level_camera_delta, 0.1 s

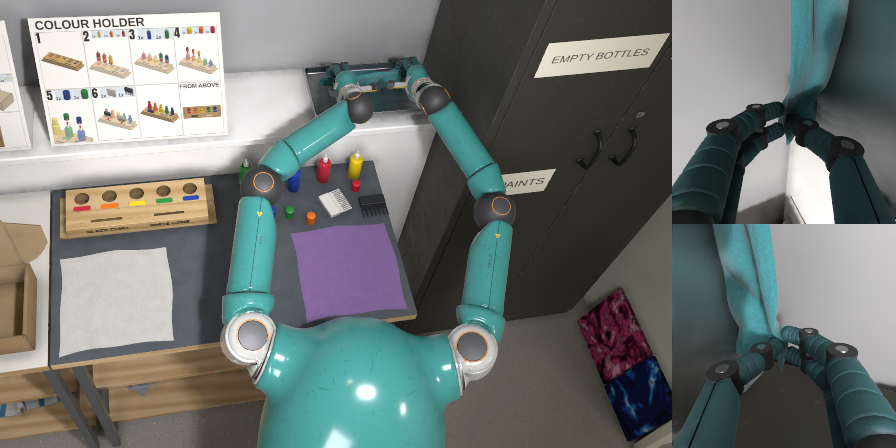R 319 1296 1366, -19 44 88, -8 -90 44, 0, tips 0 -8 147, 12 5 148, -12 6 147. L 143 1299 1327, -17 45 88, 9 89 -44, 0, tips 0 9 146, 12 -8 148, -12 -6 147. Base. Camera 1526, 9 83 55, 99 -11 0

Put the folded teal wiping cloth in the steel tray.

R502509493492500499500t500508497i500493497m500494498 L502509492493500499500t500493497i500506497m500506498 B500500500
